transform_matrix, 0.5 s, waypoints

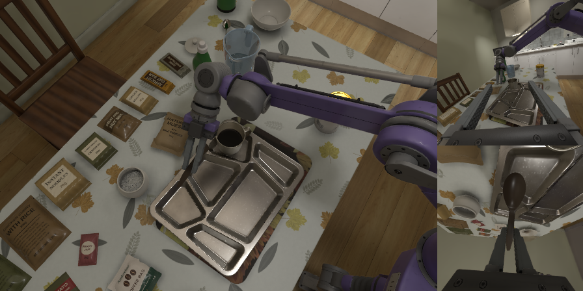R 627 -175 153, 2 69 -72, -100 5 2, 15. L 471 123 285, 18 -98 -7, -98 -17 -11, 80. Camera 468 64 904, 13 -39 -91, -94 -34 1
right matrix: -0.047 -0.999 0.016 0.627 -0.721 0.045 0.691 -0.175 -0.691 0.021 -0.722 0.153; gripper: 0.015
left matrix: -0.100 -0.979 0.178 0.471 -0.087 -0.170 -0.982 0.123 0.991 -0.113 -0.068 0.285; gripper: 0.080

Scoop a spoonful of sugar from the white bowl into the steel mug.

right matrix: -0.257 -0.922 0.290 0.704 -0.582 0.387 0.715 -0.138 -0.771 0.015 -0.636 0.159; gripper: 0.000
left matrix: -0.100 -0.979 0.178 0.471 -0.087 -0.169 -0.982 0.123 0.991 -0.113 -0.068 0.285
